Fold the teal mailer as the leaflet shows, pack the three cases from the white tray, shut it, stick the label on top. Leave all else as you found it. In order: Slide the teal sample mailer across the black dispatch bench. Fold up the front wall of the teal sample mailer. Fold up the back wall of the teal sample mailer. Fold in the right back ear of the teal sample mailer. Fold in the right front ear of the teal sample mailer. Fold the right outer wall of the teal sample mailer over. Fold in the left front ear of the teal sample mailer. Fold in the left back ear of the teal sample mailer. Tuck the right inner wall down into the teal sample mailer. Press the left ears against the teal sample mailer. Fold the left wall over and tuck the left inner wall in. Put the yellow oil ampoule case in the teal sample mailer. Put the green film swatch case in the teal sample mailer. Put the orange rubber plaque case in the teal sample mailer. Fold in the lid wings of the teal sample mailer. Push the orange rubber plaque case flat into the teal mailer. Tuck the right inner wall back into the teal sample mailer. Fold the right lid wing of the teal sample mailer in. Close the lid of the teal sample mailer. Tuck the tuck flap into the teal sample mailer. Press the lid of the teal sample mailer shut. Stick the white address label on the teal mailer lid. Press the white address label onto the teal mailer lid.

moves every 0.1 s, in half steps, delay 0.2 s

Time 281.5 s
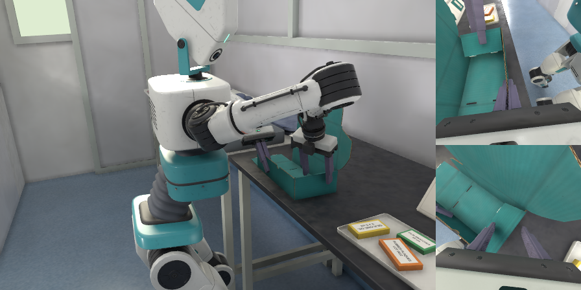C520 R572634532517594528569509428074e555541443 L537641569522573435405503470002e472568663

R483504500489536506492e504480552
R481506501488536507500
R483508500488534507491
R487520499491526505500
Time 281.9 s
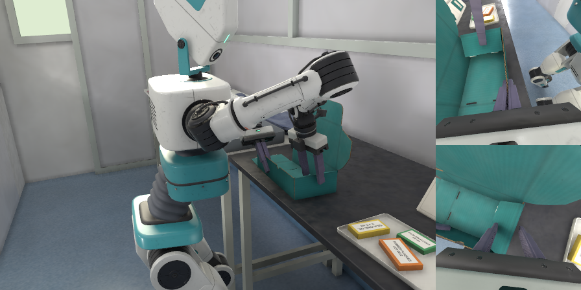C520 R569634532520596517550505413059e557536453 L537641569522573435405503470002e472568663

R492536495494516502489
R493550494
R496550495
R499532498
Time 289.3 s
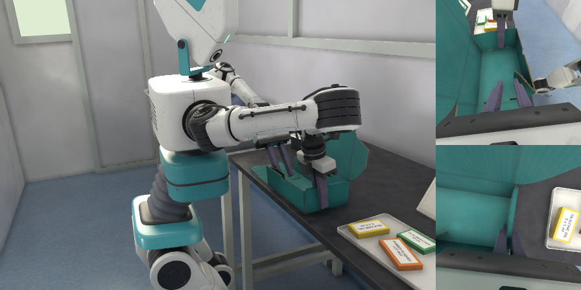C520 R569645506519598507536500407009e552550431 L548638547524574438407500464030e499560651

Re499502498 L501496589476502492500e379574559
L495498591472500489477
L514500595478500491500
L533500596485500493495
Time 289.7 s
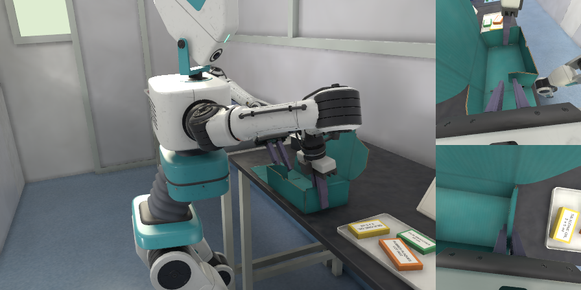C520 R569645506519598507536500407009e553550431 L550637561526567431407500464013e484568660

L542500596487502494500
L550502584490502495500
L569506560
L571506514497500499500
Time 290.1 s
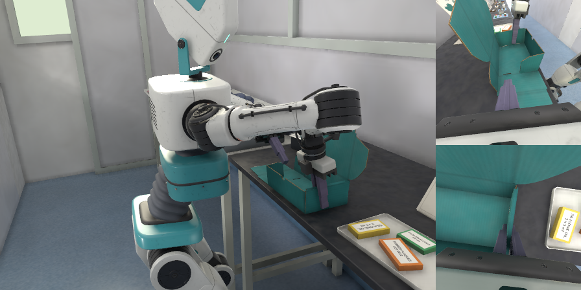C520 R569645506519598507536500407009e553551431 L555637582530556422407500464000e470576663

L549504459497500499500
L518502438492498496500
L494500455482498492500
L474500471479500491500e475522503
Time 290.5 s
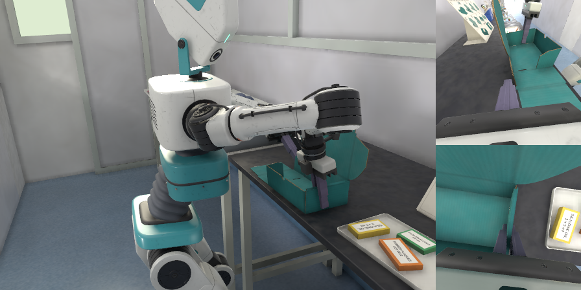C520 R569645506519598507536500407009e553551431 L568638586530552420406499465000e479581660

L457500471
L454498455497500499500
L462500444
L477500438
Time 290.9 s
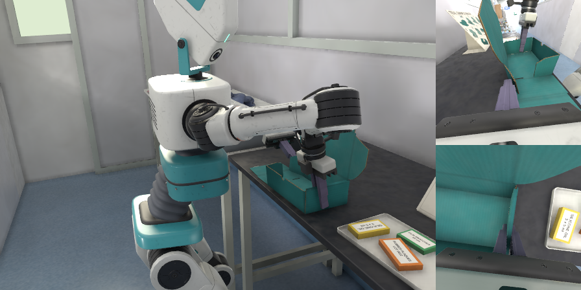C520 R569645506519598507537500407009e552550431 L564638578533541415407500464000e476584660

L496498436
L515498437
L532500443
L544500456
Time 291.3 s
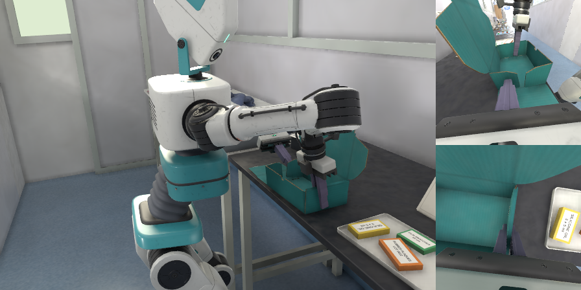C520 R569645506519598507537500407009e552551431 L559638565533541415407500464000e477584660

L550502473
L525500493
L474498516e473492514
L448498526e451486524
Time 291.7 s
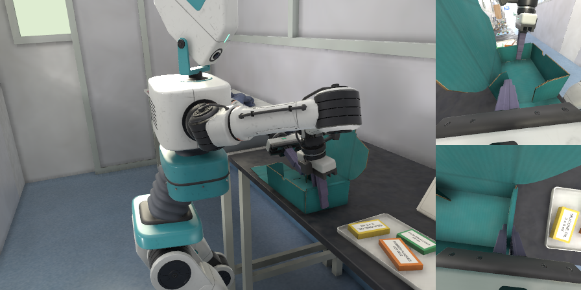C520 R569645506519598507535500406009e553550431 L566638555532541415407500464000e488587655

L468500516
hold
L500500500
hold
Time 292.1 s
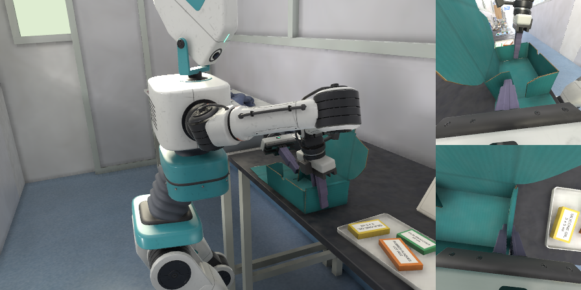C520 R569645506519598507536500407009e553550431 L561638558533541415407500464000e482585658

L491496512501502497500
L475492537509504495500
R500500500500500500522 L464490554514506493500
L463488556516506492500
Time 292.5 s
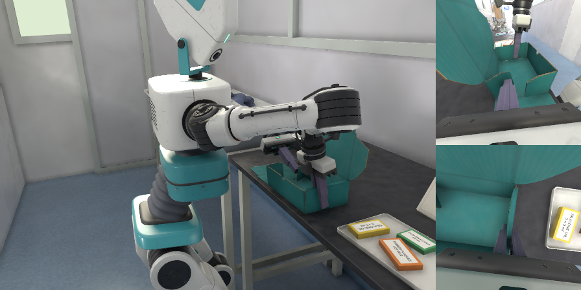C520 R569645506519598507536500407009e553550431 L560638559532541415406501465000e481585659

L467490550514508493500
L473490542512508493500
R500482500497500497500 L476490539514510493500
R500446500487500494500e501460521 L475490541514510493500
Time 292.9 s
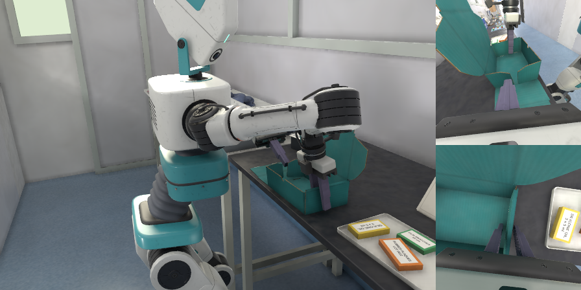C520 R569645506519598507536500407031e553551431 L553635571532548418405510469000e470578663

R500418500480500492500e500440536 L472490546514510493500
R500410500478500491500e498436541 L472490546516510492500
R500428500483500494470 L472488546518512491500
R500464500 L469488550518512491500
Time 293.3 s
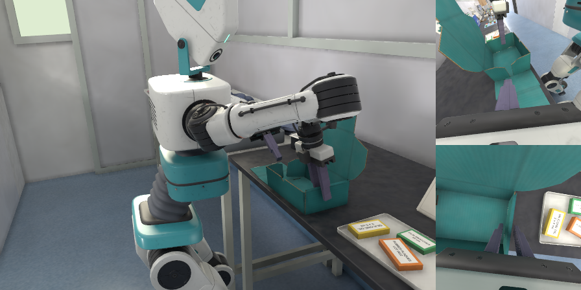C520 R569635506523597499536491407031e553543435 L547633580529555422404519477000e462575664

R500496500 L470488552518512491500
R501516502498500501500 L472488546516510492500
R499526503 L475490541514510493500
R499526503 L477490541512510493500
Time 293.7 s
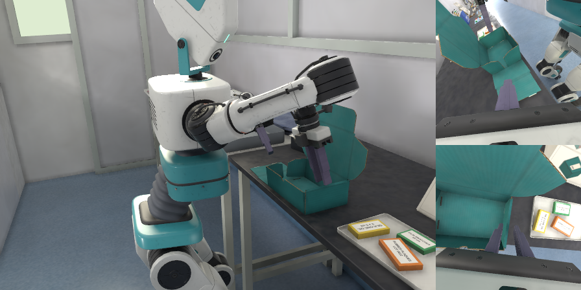C520 R569625506525596492535483408031e552537439 L541631590527563427405527487000e453571665

R499522503 L482492532511508496500
L491498516
hold
hold
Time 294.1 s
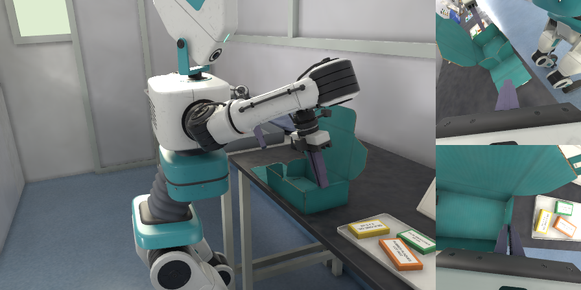C520 R569628506526596491535482408007e554538441 L536628600526569433406534498000e446569664

hold
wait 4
L504500500
hold
hold
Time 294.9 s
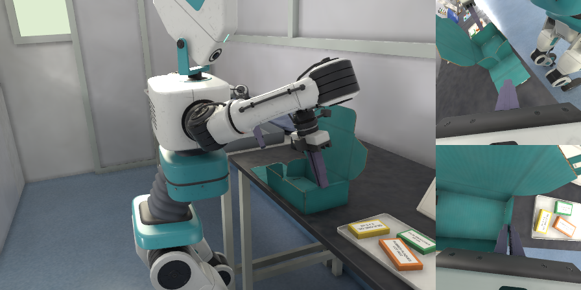C520 R569628506526596490535481408007e554538442 L535628600526570433406534499000e446569664

hold
R499498503
R499482503503498501524
R500478500
R500490500500500500500
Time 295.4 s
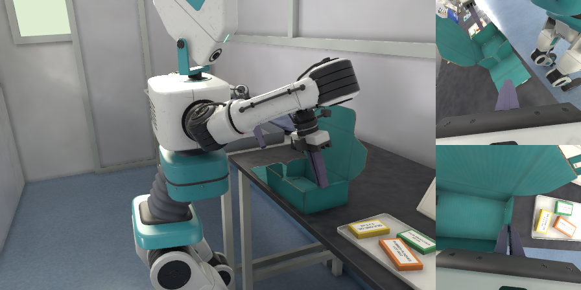C520 R569628506525596491535482408007e554538441 L536628600526570433406533499000e446570664

hold
R500500500
hold
R500506500502500499500
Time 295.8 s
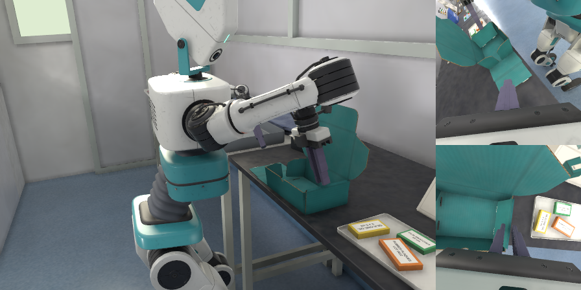C520 R569626506525596492536483408019e553538440 L536628600526570433406533499000e446570664

R503536497510500505500e498520477
R502570495518500508500
R500588496522500509500
R501614491517500511470 L504504500500500500500
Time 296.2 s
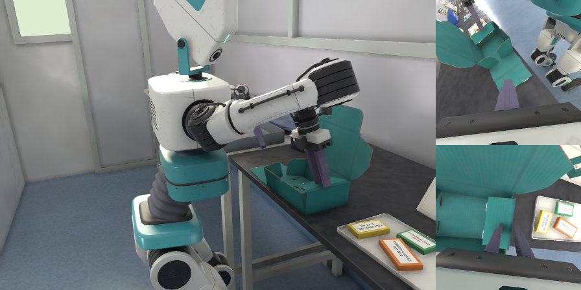C520 R569628506524597495536486408030e553539438 L536628600526569433406533499000e446569664

R508506499498500501500 L508504499
hold
R506506500499500496510
R501506497497500499504
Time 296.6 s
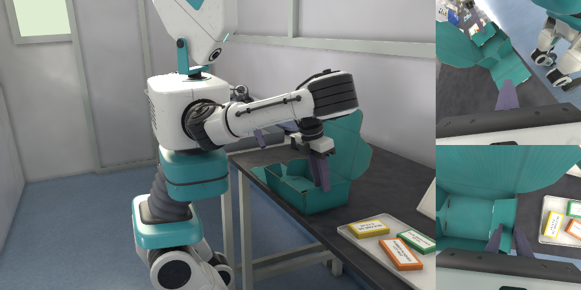C520 R569630508522597506537498407031e551543432 L536629601526569433406534499000e446569664

hold
hold
hold
hold
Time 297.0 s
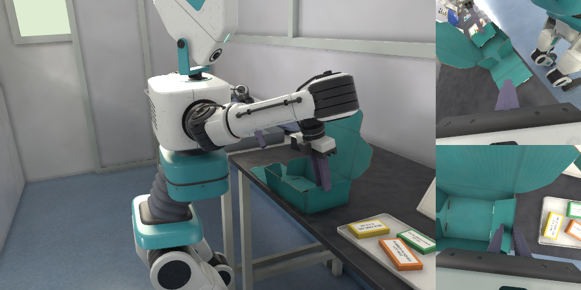C520 R570630508522597507536498407025e550544431 L536628600526569433406534499000e446569664

L500500500
hold
hold
hold
